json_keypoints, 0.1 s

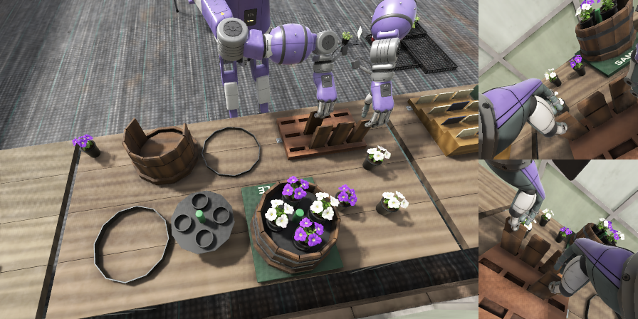R 494 151 165, 0 -1 -100, 100 -9 0, 26, tips 15 26 125, 21 68 125, 4 68 125, -13 68 121. L 577 285 164, 0 -1 -100, -100 9 0, 26, tips 15 -26 125, 21 -68 125, 4 -67 125, -13 -67 122. Base. Camera 1020 -270 838, -50 10 -86, 24 97 -3
{"right": {"points": [493.5, 151.8, 284.8, 470.5, 153.1, 164.8, 516.6, 148.9, 164.8], "thumb": [15.2, 26.4, 124.5], "index": [21.0, 67.8, 125.4], "middle": [3.5, 67.6, 125.3], "ring": [-12.7, 67.9, 121.5]}, "left": {"points": [577.1, 285.5, 283.6, 553.5, 286.9, 163.6, 599.6, 282.6, 163.5], "thumb": [14.6, -26.2, 124.6], "index": [21.2, -67.6, 125.2], "middle": [4.1, -67.2, 125.5], "ring": [-12.9, -67.4, 121.8]}, "base": [0.0, 0.0, 0.000]}

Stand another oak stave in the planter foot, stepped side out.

{"right": {"points": [493.3, 151.1, 264.6, 476.0, 152.4, 144.5, 511.6, 149.3, 144.7], "thumb": [15.2, 32.3, 124.5], "index": [21.0, 62.6, 125.5], "middle": [4.1, 62.4, 125.3], "ring": [-12.7, 62.7, 121.5]}, "left": {"points": [576.9, 283.5, 264.4, 558.8, 285.2, 144.5, 594.9, 281.8, 144.4], "thumb": [14.6, -32.1, 124.6], "index": [21.2, -63.5, 125.2], "middle": [4.1, -62.0, 125.5], "ring": [-12.9, -61.7, 121.8]}, "base": [-0.1, -0.2, 0.000]}
